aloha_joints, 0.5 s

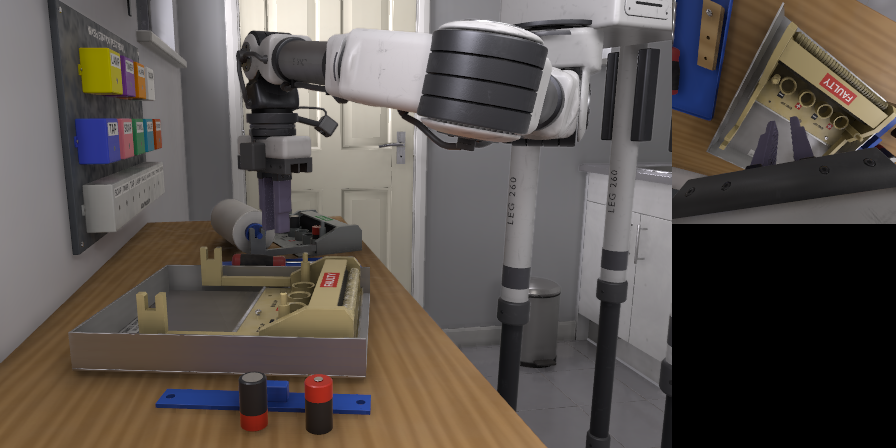R joints -40 91 79 127 82 97 77, 586 -154 136, -1 -1 -100, -26 96 -1, 19. Torso joints 672. Base. Camera 861 564 278, -45 -87 -19, -89 46 -1
[-0.690, 1.593, 1.386, 2.215, 1.436, 1.697, 1.339, 0.17, 0.672, 0.000, 0.000, 0.000]

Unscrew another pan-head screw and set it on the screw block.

[-0.778, 1.497, 1.487, 2.144, 1.581, 1.674, 2.297, 0.17, 0.672, 0.000, 0.000, 0.000]
